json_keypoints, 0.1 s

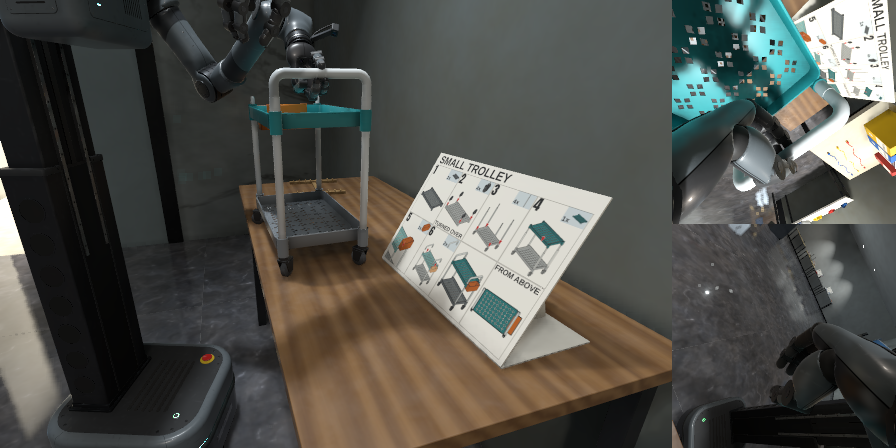R 485 -260 493, -31 14 -94, -66 -74 11, 25, tips 17 26 123, 25 68 124, 6 68 124, -13 41 67. L 577 -105 437, 33 -94 -3, 3 -2 100, 12, tips 16 -29 123, 24 -57 123, 6 -57 124, -14 -43 56. Base. Camera 643 -893 413, -4 94 -35, 100 5 0
{"right": {"points": [521.9, -276.9, 606.3, 499.7, -243.6, 490.9, 469.5, -277.2, 495.9], "thumb": [16.9, 26.0, 123.2], "index": [25.4, 67.8, 124.3], "middle": [5.6, 68.0, 124.3], "ring": [-13.1, 40.5, 66.5]}, "left": {"points": [537.3, 8.2, 440.6, 577.1, -105.4, 453.1, 576.3, -104.7, 420.9], "thumb": [15.9, -28.6, 123.4], "index": [24.4, -57.1, 123.4], "middle": [5.6, -57.5, 123.5], "ring": [-13.6, -43.0, 56.1]}, "base": [0.0, 0.0, 0.000]}

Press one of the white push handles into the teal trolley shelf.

{"right": {"points": [523.6, -277.3, 605.7, 501.3, -244.0, 490.4, 471.2, -277.4, 495.4], "thumb": [17.0, 26.5, 123.3], "index": [25.5, 67.1, 124.4], "middle": [5.6, 67.6, 123.8], "ring": [-13.3, 40.5, 66.6]}, "left": {"points": [537.2, 10.0, 432.2, 576.8, -103.7, 436.0, 575.9, -102.9, 416.0], "thumb": [21.6, -65.3, 107.4], "index": [23.6, -44.4, 117.9], "middle": [5.6, -44.3, 115.9], "ring": [-13.5, -43.1, 56.0]}}
